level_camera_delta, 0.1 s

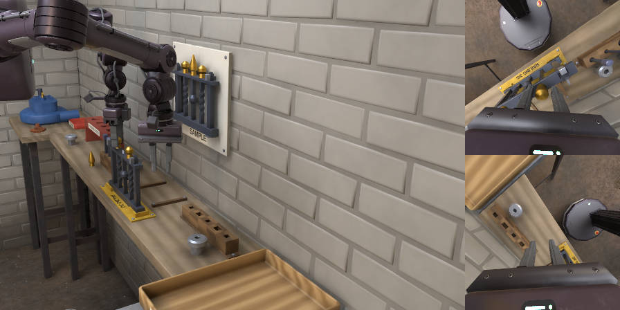R -179 418 1155, -1 100 1, -100 -1 -3, 26. L -369 446 1465, -1 100 0, 11 0 99, 36. Base. Camera 1458, 1 31 95, 100 -3 0

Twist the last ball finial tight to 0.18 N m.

R500500500500500500500 L501501499500500500481 B500500500
